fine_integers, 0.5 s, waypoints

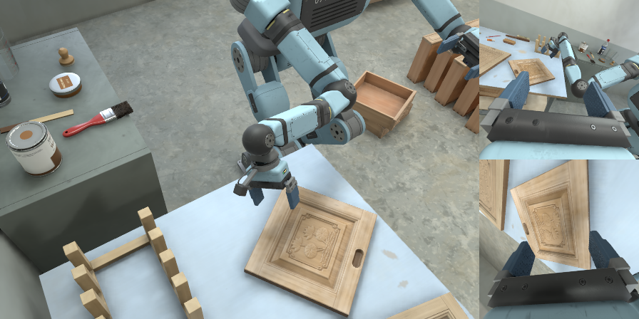R 600 -544 155, 50 2 -87, -74 -51 -44, 94. L 588 15 365, -7 -100 -7, -99 6 11, 94. Camera 1025 -905 1018, -53 32 -79, 51 86 0
59959,-54374,15461,-24328,13723,-6355,9400,58812,1527,36463,12647,-12093,10421,9400

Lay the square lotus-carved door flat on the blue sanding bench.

done
